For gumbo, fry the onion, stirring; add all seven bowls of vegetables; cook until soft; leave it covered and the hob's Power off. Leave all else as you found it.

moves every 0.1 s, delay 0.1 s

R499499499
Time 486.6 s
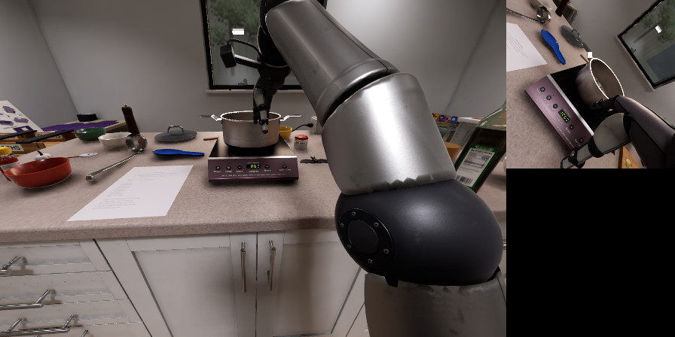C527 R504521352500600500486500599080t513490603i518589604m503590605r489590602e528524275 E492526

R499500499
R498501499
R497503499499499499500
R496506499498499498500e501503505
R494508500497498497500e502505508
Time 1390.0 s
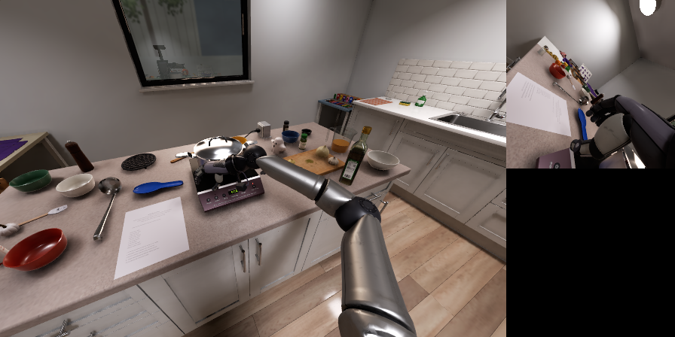C536 R460594358457590506411456513043t513511604i518568605m503568605r489568602e560580314 E476535

hold
hold
hold
hold
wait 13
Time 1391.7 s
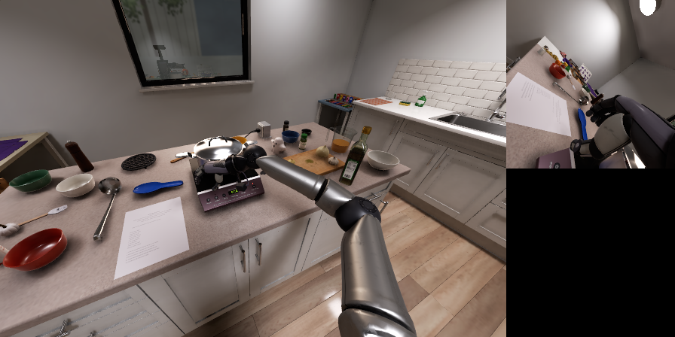C536 R460594358457590506411456513043t513511604i518568605m503568605r489568602e560580314 E476535

hold
hold
hold
hold
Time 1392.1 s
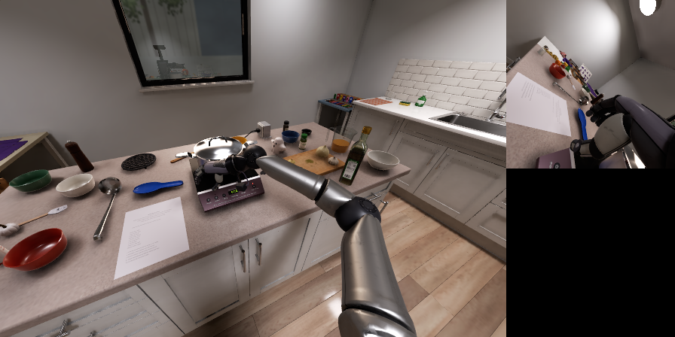C536 R460594358457590506411457513043t513511604i518568605m503568605r489568602e560580314 E476535

hold
hold
hold
hold
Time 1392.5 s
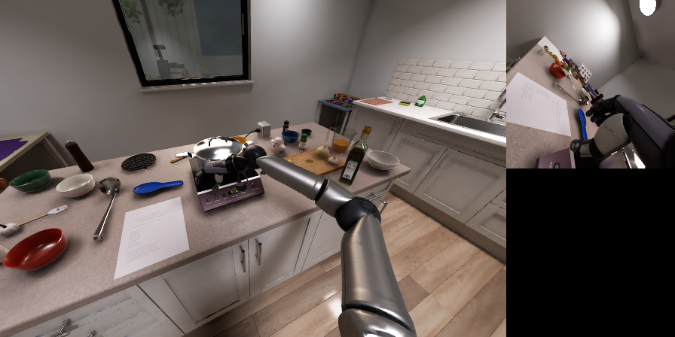C536 R460594358457590506411457513043t513511604i518568605m503568605r489568602e560580314 E476535

hold
hold
hold
hold
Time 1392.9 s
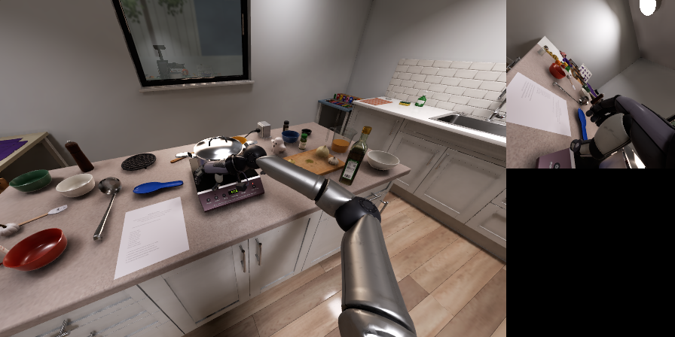C536 R460594358457590506411456513043t513511604i518568605m503568605r489568602e560580314 E476535

hold
hold
hold
hold
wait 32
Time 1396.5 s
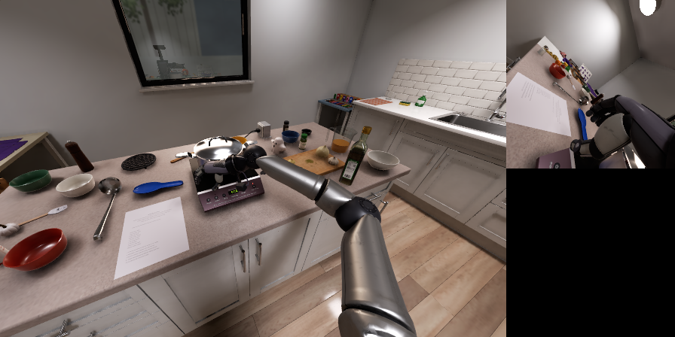C536 R460594358457590506411456513043t513511604i518568605m503568605r489568602e560580314 E476535

hold
hold
hold
hold
hold
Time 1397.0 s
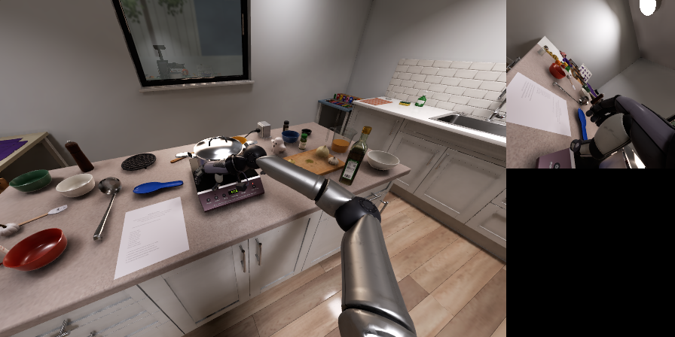C536 R460594358457590506411456513043t513511604i518568605m503568605r489568602e560580314 E476535

hold
hold
hold
hold
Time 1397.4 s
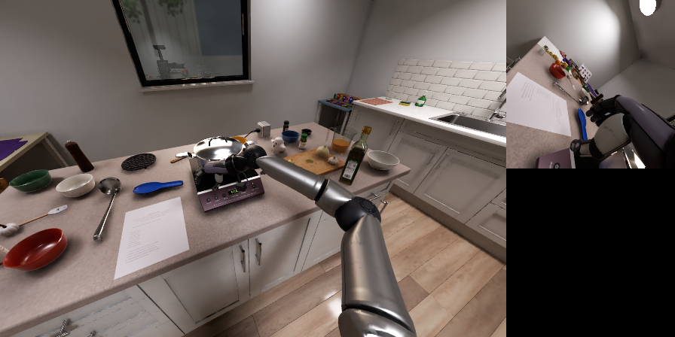C536 R460594358457590506411457513043t513511604i518568605m503568605r489568602e560580314 E476535

hold
hold
hold
hold
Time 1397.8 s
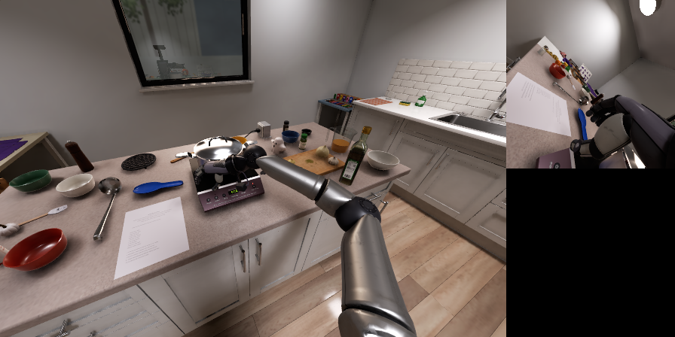C536 R460594358457590506411456513043t513511604i518568605m503568605r489568602e560580314 E476535

hold
hold
hold
hold
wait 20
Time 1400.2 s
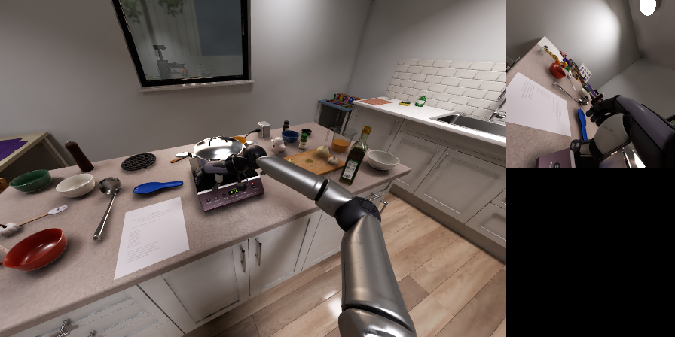C536 R460594358457590506411457513043t513511604i518568605m503568605r489568602e560580314 E476535

hold
hold
hold
hold
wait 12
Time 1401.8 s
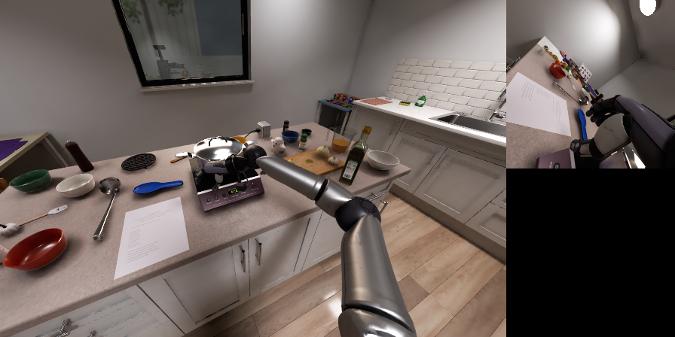C536 R460594358457590506411456513043t513511604i518568605m503568605r489568602e560580314 E476535

hold
hold
hold
hold
hold
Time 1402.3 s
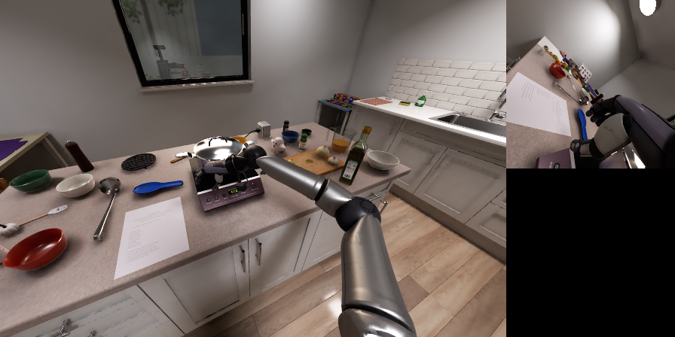C536 R460594358457590506411457513043t513511604i518568605m503568605r489568602e560580314 E476535

hold
hold
hold
hold
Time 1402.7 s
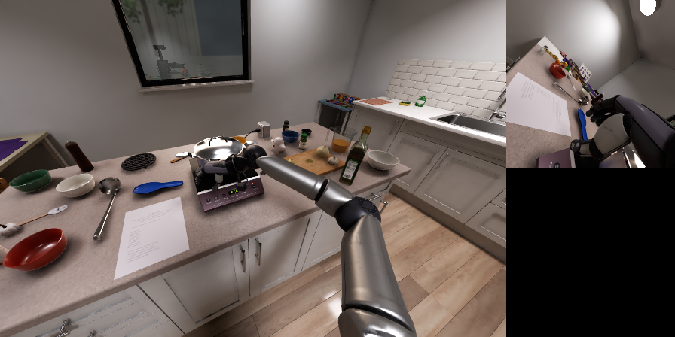C536 R460594358457590506411457513043t513511604i518568605m503568605r489568602e560580314 E476535

hold
hold
hold
hold
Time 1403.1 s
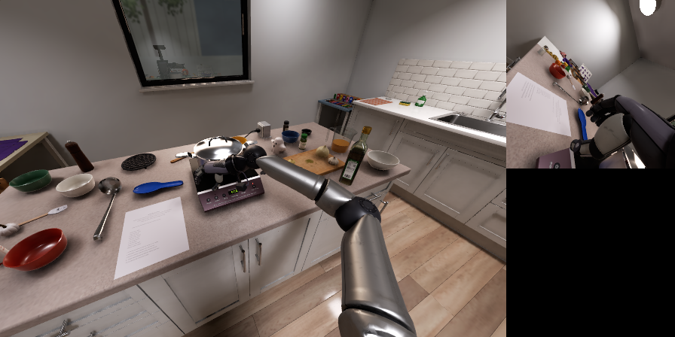C536 R460594358457590506411456513043t513511604i518568605m503568605r489568602e560580314 E476535

hold
hold
hold
hold
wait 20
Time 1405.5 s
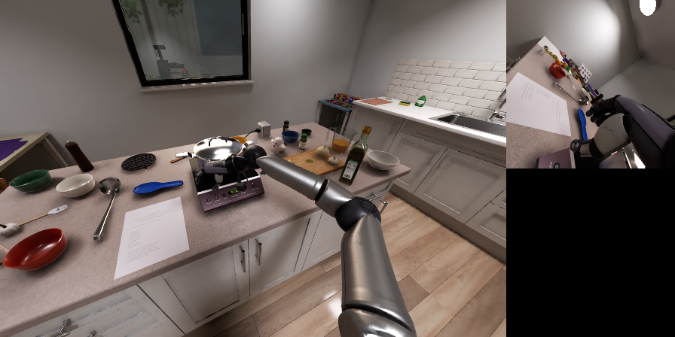C536 R460594358457590506411457513043t513511604i518568605m503568605r489568602e560580314 E476535

hold
hold
hold
hold
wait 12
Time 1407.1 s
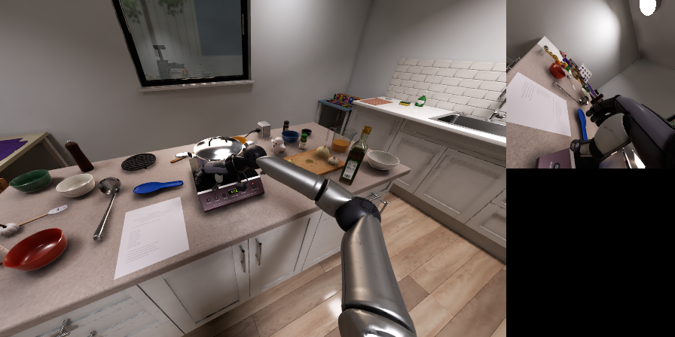C536 R460594358457590506411456513043t513511604i518568605m503568605r489568602e560580314 E476535

hold
hold
hold
hold
hold
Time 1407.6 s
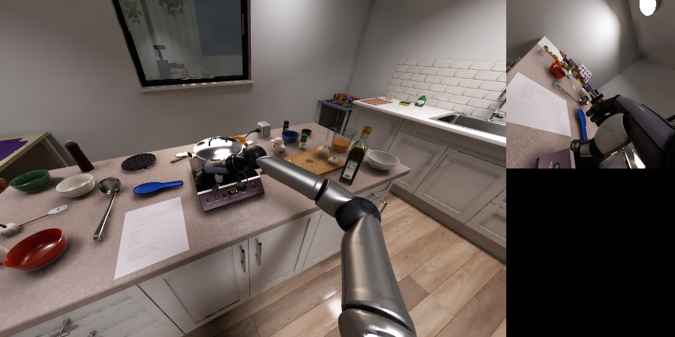C536 R460594358457590506411457513043t513511604i518568605m503568605r489568602e560580314 E476535

hold
hold
hold
hold
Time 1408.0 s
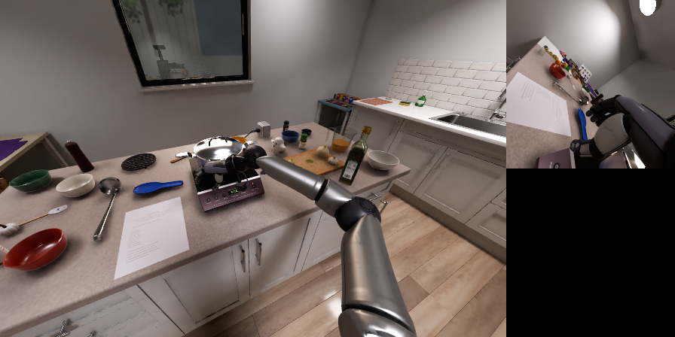C536 R460594358457590506411456513043t513511604i518568605m503568605r489568602e560580314 E476535

hold
hold
hold
hold
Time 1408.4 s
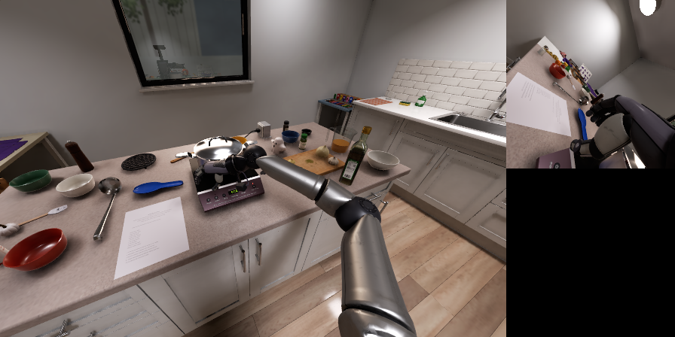C536 R460594358457590506411456513043t513511604i518568605m503568605r489568602e560580314 E476535

hold
hold
hold
hold
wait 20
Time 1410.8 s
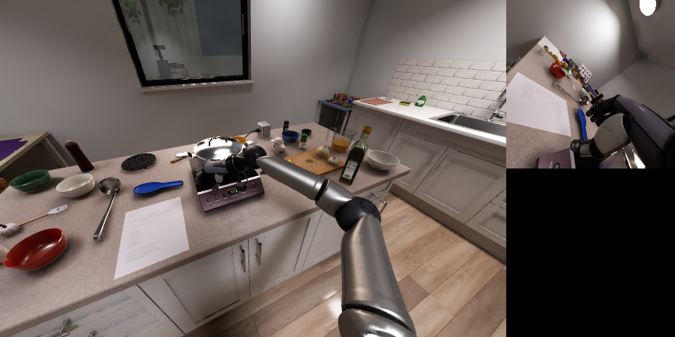C536 R460594358457590506411457513043t513511604i518568605m503568605r489568602e560580314 E476535

hold
hold
hold
hold
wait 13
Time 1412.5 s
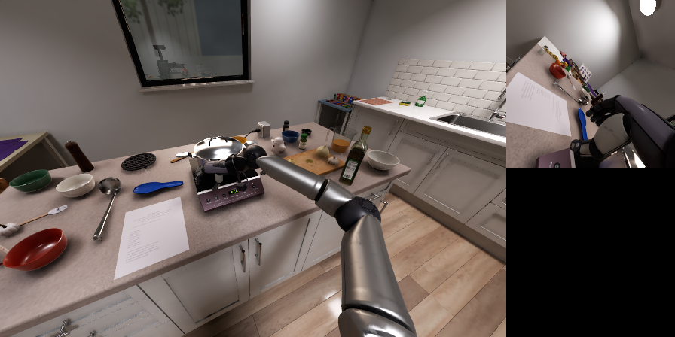C536 R460594358457590506411456513043t513511604i518568605m503568605r489568602e560580314 E476535

hold
hold
hold
hold
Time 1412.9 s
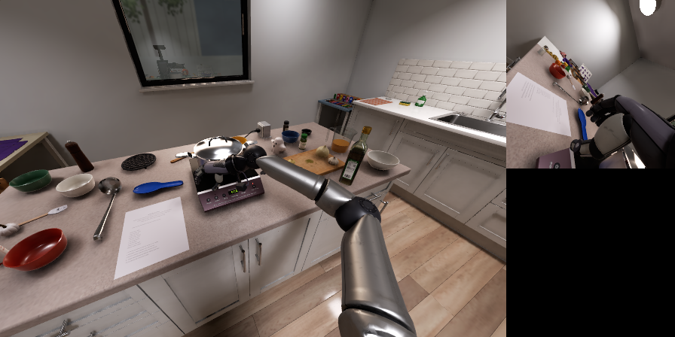C536 R460594358457590506411456513043t513511604i518568605m503568605r489568602e560580314 E476535

hold
hold
hold
hold
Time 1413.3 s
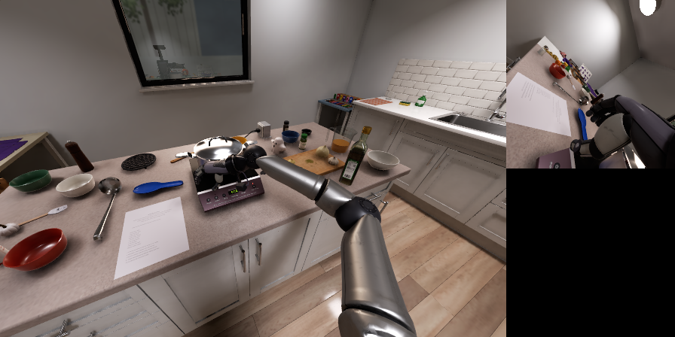C536 R460594358457590506411456513043t513511604i518568605m503568605r489568602e560580314 E476535

hold
hold
hold
hold
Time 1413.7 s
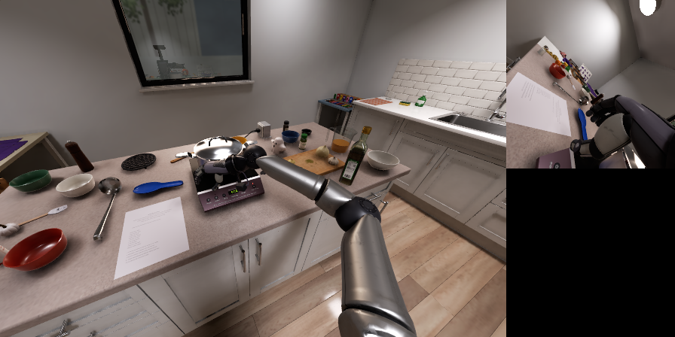C536 R460594358457590506411457513043t513511604i518568605m503568605r489568602e560580314 E476535

hold
hold
hold
hold
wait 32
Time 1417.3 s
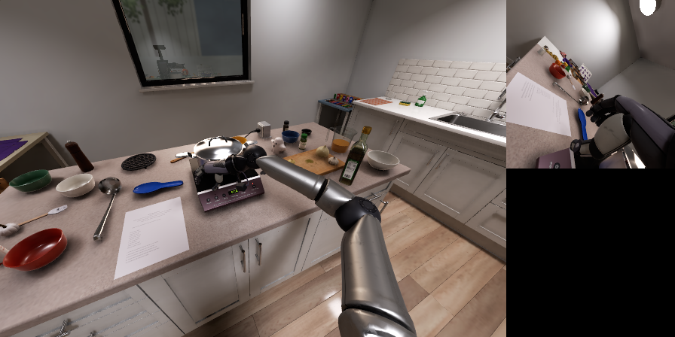C536 R460594358457590506411456513043t513511604i518568605m503568605r489568602e560580314 E476535

hold
hold
hold
hold
hold
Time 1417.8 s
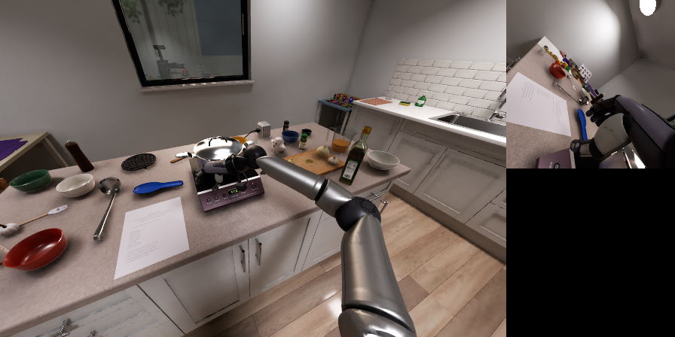C536 R460594358457590506411457513043t513511604i518568605m503568605r489568602e560580314 E476535

hold
hold
hold
hold
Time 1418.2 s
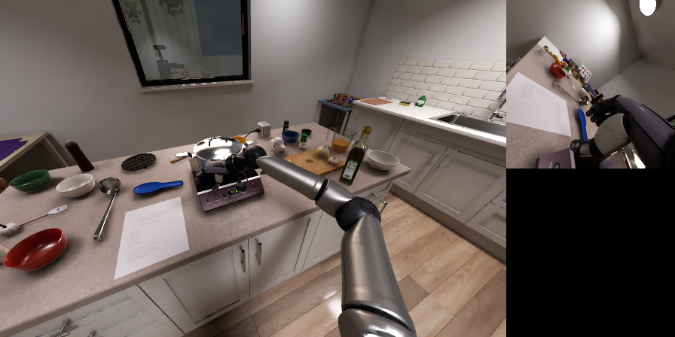C536 R460594358457590506411457513043t513511604i518568605m503568605r489568602e560580314 E476535

hold
hold
hold
hold
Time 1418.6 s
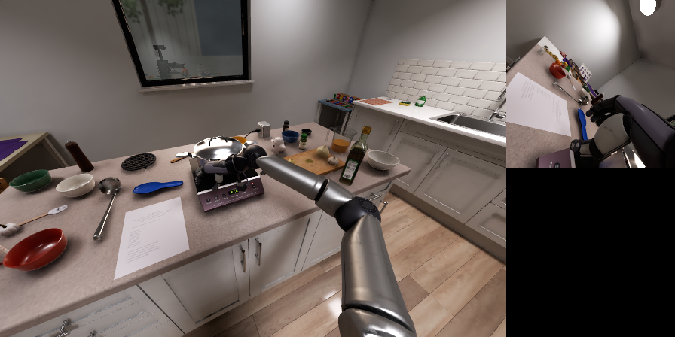C536 R460594358457590506411456513043t513511604i518568605m503568605r489568602e560580314 E476535

hold
hold
hold
hold
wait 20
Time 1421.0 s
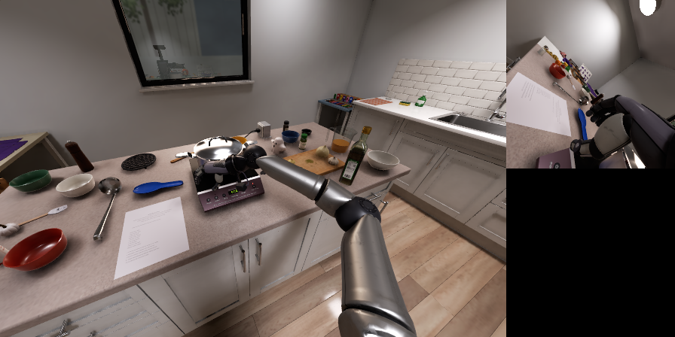C536 R460594358457590506411457513043t513511604i518568605m503568605r489568602e560580314 E476535

hold
hold
hold
hold
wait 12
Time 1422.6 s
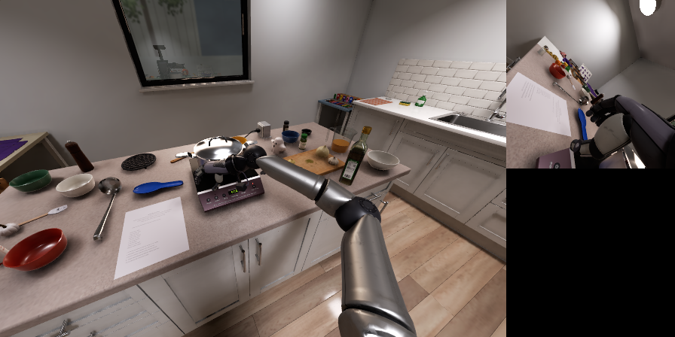C536 R460594358457590506411457513043t513511604i518568605m503568605r489568602e560580314 E476535

hold
hold
hold
hold
hold
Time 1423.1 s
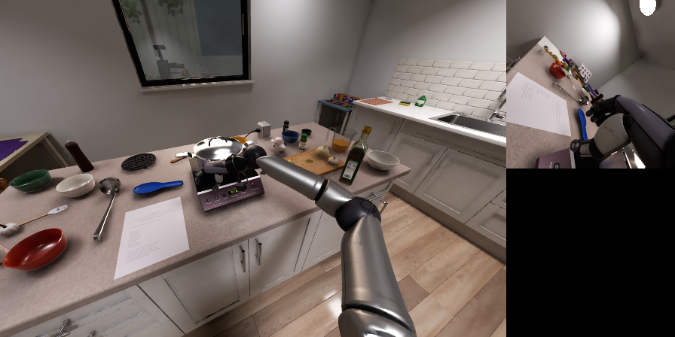C536 R460594358457590506411456513043t513511604i518568605m503568605r489568602e560580314 E476535

hold
hold
hold
hold
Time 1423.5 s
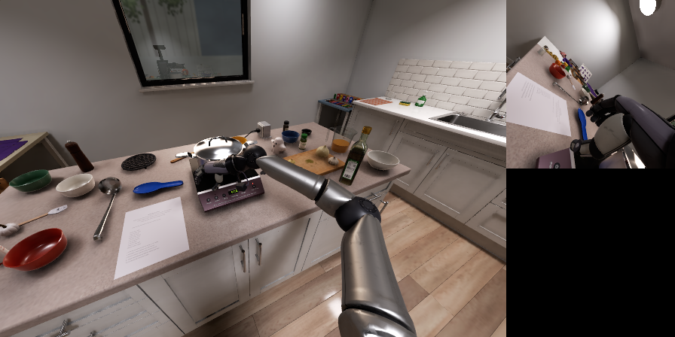C536 R460594358457590506411456513043t513511604i518568605m503568605r489568602e560580314 E476535

hold
hold
hold
hold
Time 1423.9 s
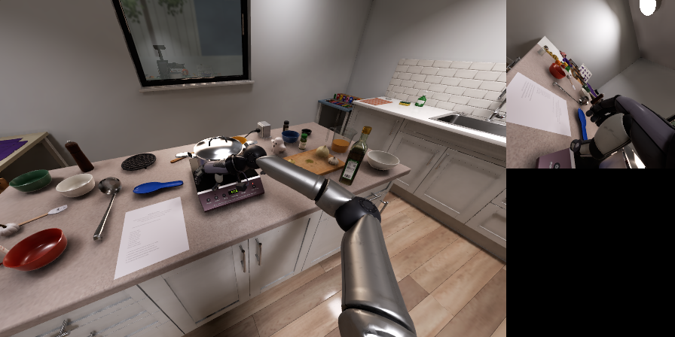C536 R460594358457590506411457513043t513511604i518568605m503568605r489568602e560580314 E476535

hold
hold
hold
hold
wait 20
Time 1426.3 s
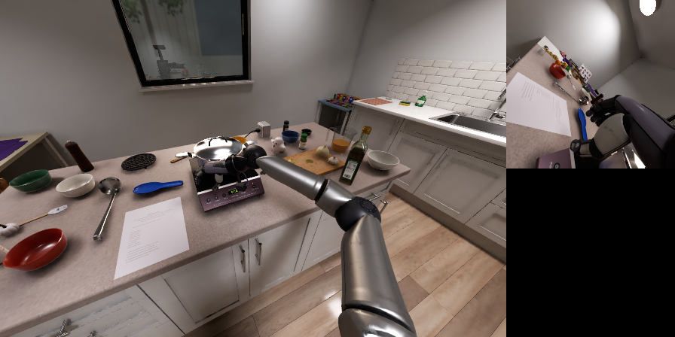C536 R460594358457590506411456513043t513511604i518568605m503568605r489568602e560580314 E476535

hold
hold
hold
hold
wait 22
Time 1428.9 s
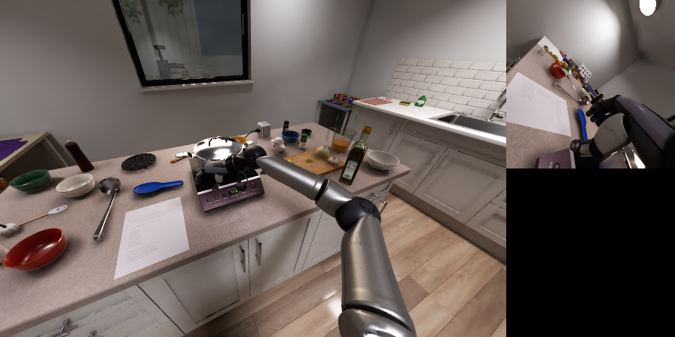C536 R460594358457590506411456513043t513511604i518568605m503568605r489568602e560580314 E476535

hold
hold
hold
hold
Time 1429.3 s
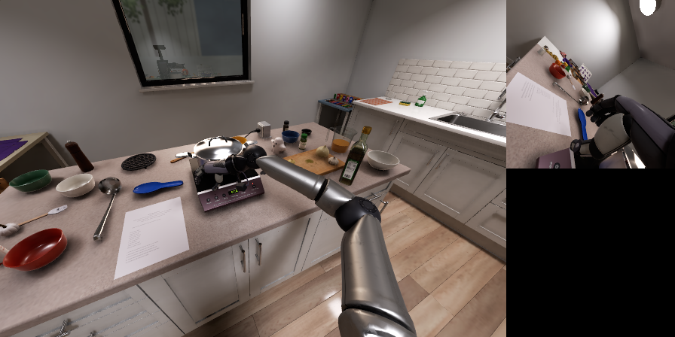C536 R460594358457590506411456513043t513511604i518568605m503568605r489568602e560580314 E476535

hold
hold
hold
hold
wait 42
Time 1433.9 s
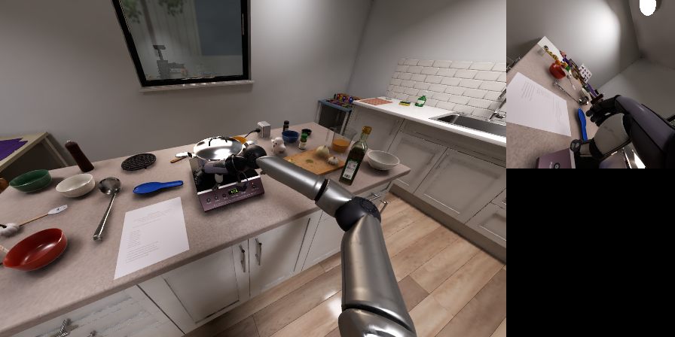C536 R460594358457590506411457513043t513511604i518568605m503568605r489568602e560580314 E476535

hold
hold
hold
hold
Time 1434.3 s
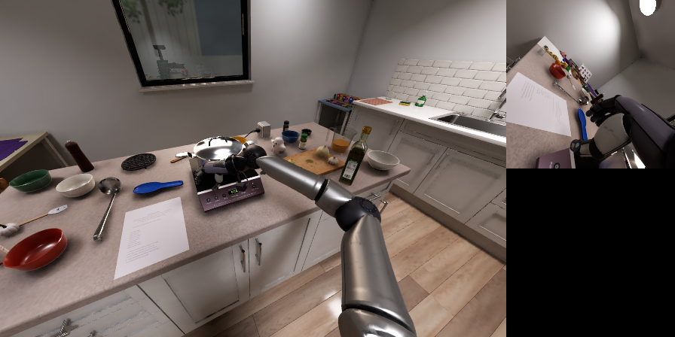C536 R460594358457590506411457513043t513511604i518568605m503568605r489568602e560580314 E476535

hold
hold
hold
hold
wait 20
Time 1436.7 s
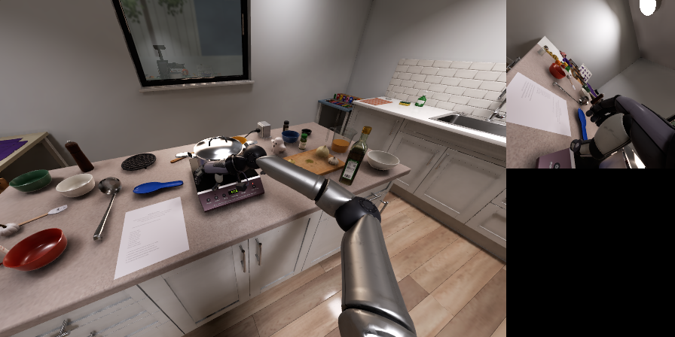C536 R460594358457590506411457513043t513511604i518568605m503568605r489568602e560580314 E476535

hold
hold
hold
hold
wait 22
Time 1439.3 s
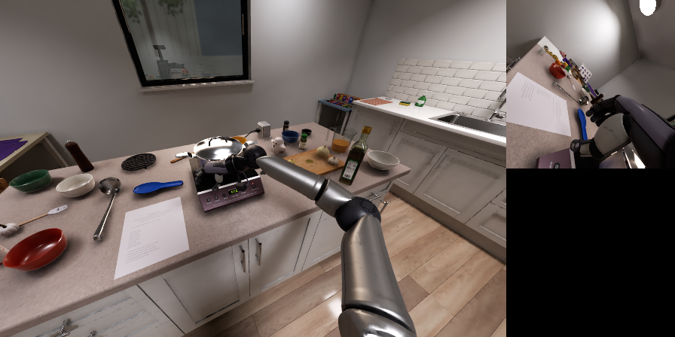C536 R460594358457590506411456513043t513511604i518568605m503568605r489568602e560580314 E476535

hold
hold
hold
hold
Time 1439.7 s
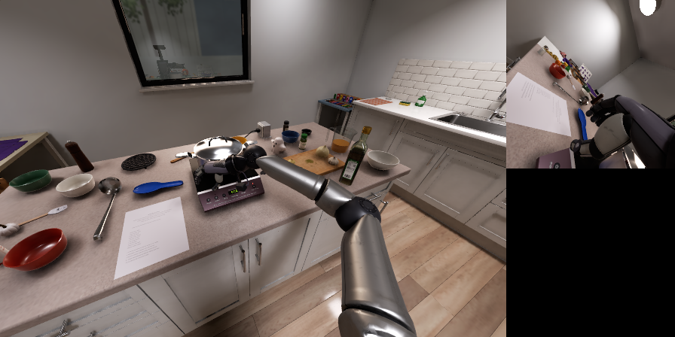C536 R460594358457590506411457513043t513511604i518568605m503568605r489568602e560580314 E476535

hold
hold
hold
hold
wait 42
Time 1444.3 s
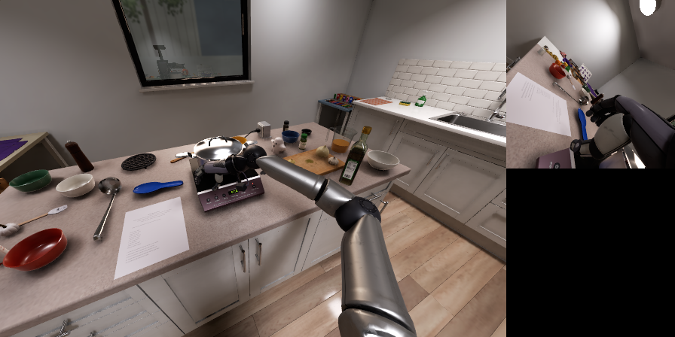C536 R460594358457590506411457513043t513511604i518568605m503568605r489568602e560580314 E476535

hold
hold
hold
hold
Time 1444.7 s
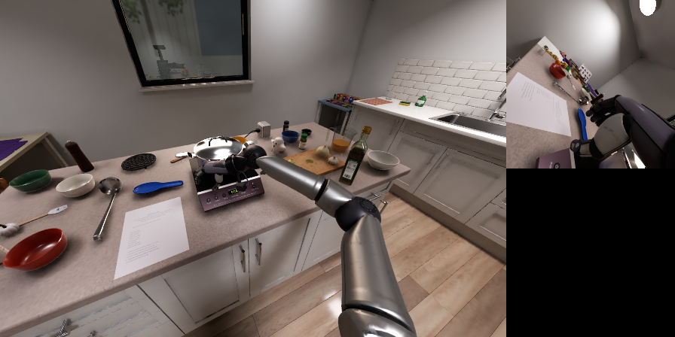C536 R460594358457590506411456513043t513511604i518568605m503568605r489568602e560580314 E476535

hold
hold
hold
hold
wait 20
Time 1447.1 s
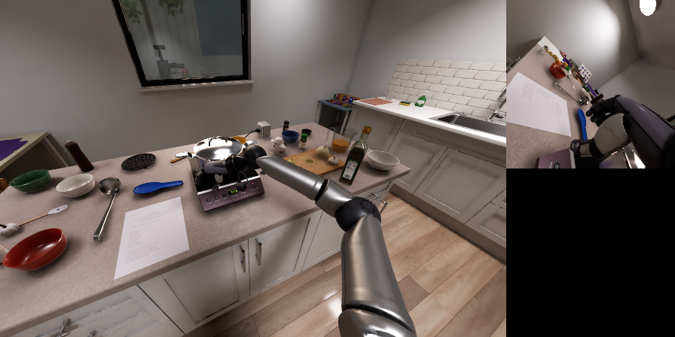C536 R460594358457590506411457513043t513511604i518568605m503568605r489568602e560580314 E476535

hold
hold
hold
hold
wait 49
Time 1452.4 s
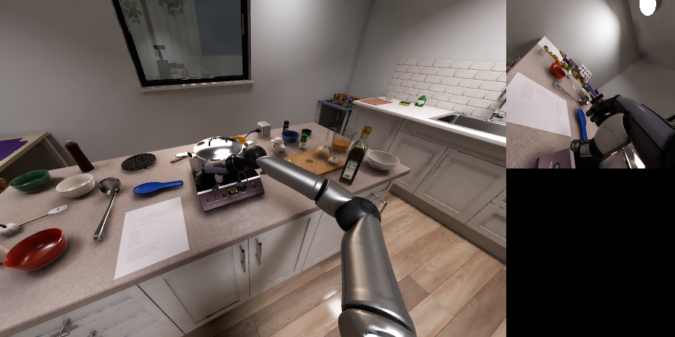C536 R460594358457590506411456513043t513511604i518568605m503568605r489568602e560580314 E476535

hold
hold
hold
hold
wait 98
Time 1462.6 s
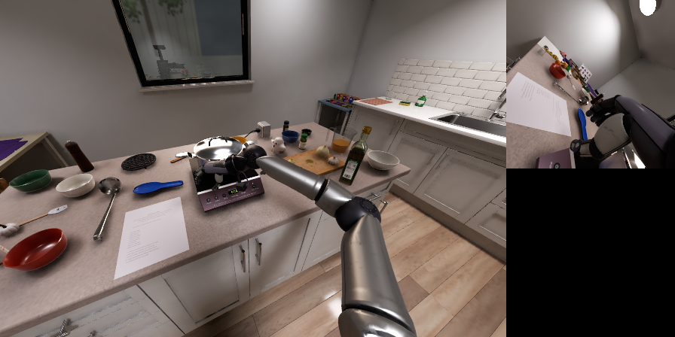C536 R460594358457590506411456513043t513511604i518568605m503568605r489568602e560580314 E476535

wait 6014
Rt504501500i500503500
Rt525514499i501514499m500510502r500504501
Rt542534488i503537490m500532499r499514501
Rt542552474i504544481m500549489r498532495
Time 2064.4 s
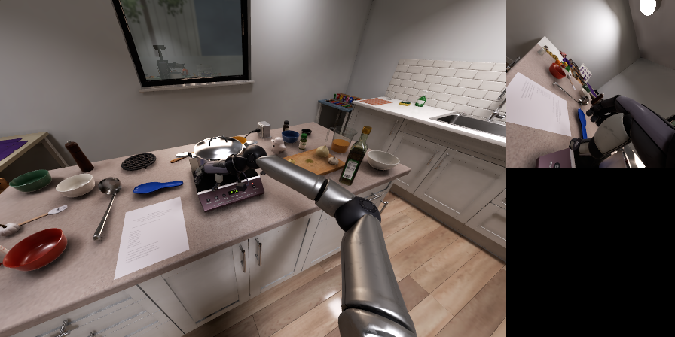C536 R460594358457590506411456513044t519513605i518571605m503569606r489569602e560580314 E476535

Rt519559462i504537479m501549480r496545483
Rt496548466i502519486r497538481
Ri501508492
Rt495509492i499500500m500503497
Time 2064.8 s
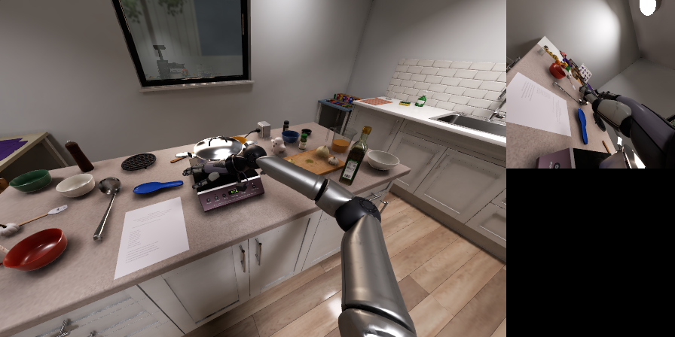C536 R460594358457590506411457513034t559574571i522617585m504624591r486613590e560580314 E476535

Rt497496504i494481515m499482512r500496503
Rt494483511i491456523m499442516r502458517
Rt483471511i494434518m501416490r505423500
Rt473463502i498442506m502429466r506423469
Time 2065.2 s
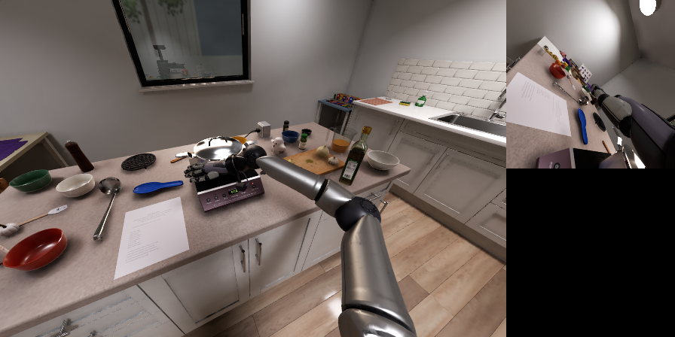C536 R460594358457590506411456513018t551582566i519608594m503618595r486617587e560580314 E476535

Rt475468495m503463462r504453459
Rt483479495m502491479r501486471
Ri500493498m500498493r501498490
Rt496496498i500495499m500500495r500499494
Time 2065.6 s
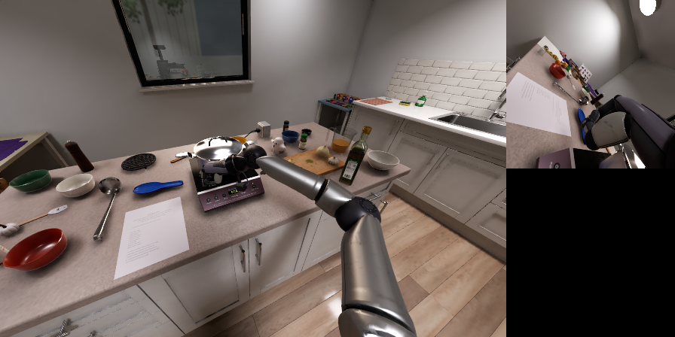C536 R460594358457590506411456513000t523542570i514544605m505537567r492534562e560580314 E476535

R498503500t497497498i500497499r500500495
R497508503t499499499i500499500
R494520509t499499499
R491534516
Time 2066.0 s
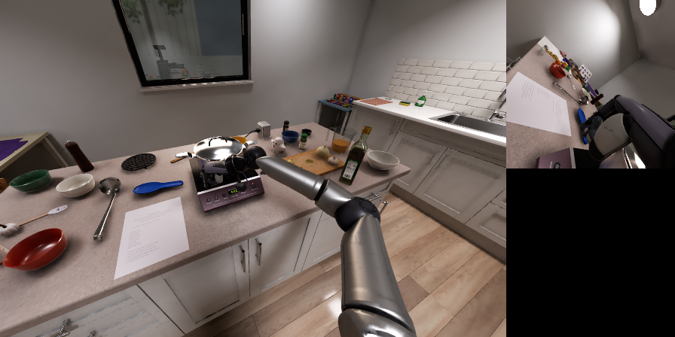C536 R460595358457590506411457513000t518537568i515539604m505537563r491533556e559580314 E476535

R489546522
R488552526
R489549524e476525505
R491539519e479523503
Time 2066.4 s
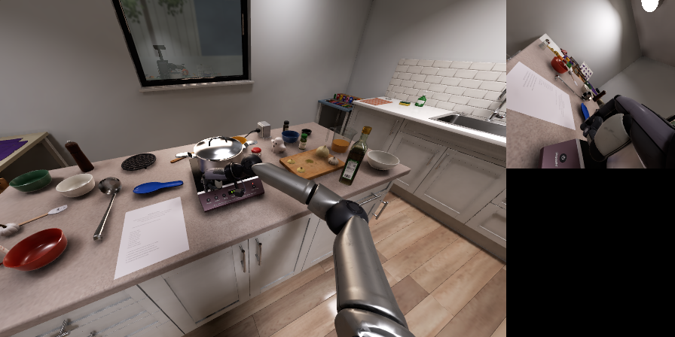C536 R457605363457590506411457513000t518537568i515540604m505537562r491534555e554585316 E476535

R494526512e485516502
R496514506
hold
hold
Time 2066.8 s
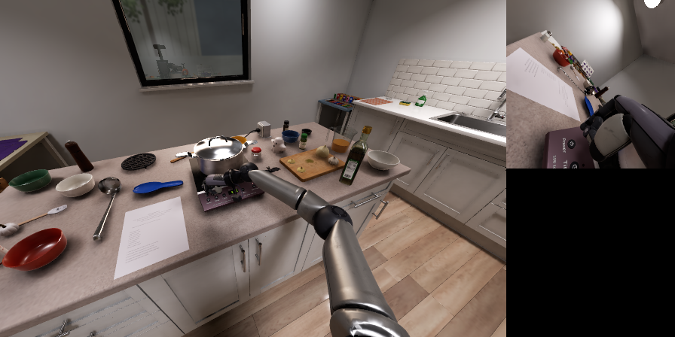C536 R455617369457590506411457513000t518537568i515540604m505537562r491534555e549590316 E476535

hold
hold
R500507502
R501515505500499500500
R501521508
